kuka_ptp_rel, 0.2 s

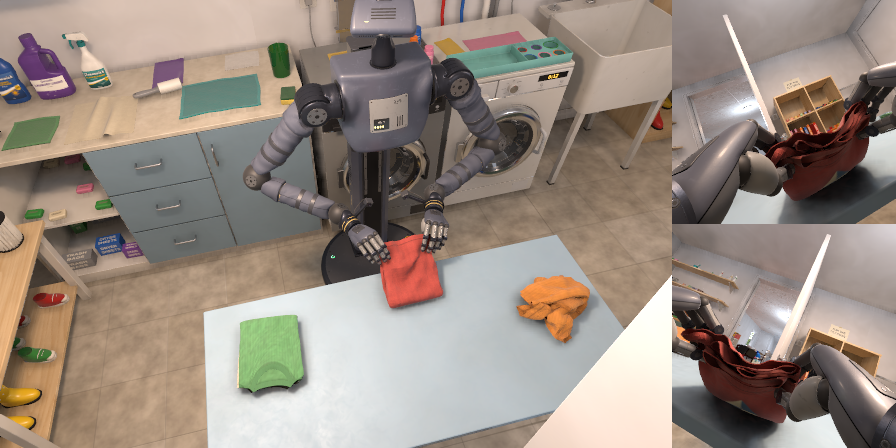R joints -6 45 -49 118 -87 -36 123, 432 -103 86, 72 41 -56, 59 6 81, 3, tips 16 42 122, 20 61 125, 4 60 125, -12 55 122, -28 57 109. L joints 3 36 -61 115 -80 -41 112, 434 28 86, 71 -42 -56, -58 8 -81, 0, tips 18 -42 122, 23 -58 126, 4 -57 126, -13 -50 122, -27 -52 110. Torso joints 730. Base. Camera 1254 -384 1237, -65 11 -75, 23 97 -6

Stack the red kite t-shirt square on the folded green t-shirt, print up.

R: PTP_REL {A1 2.20, A2 1.16, A3 1.39, A4 4.17, A5 17.34, A6 1.59, A7 -12.60}
R: GRIP(0.0)
L: PTP_REL {A1 2.26, A2 0.49, A3 1.31, A4 4.24, A5 15.46, A6 -0.07, A7 -11.13}
L: GRIP(0.0)
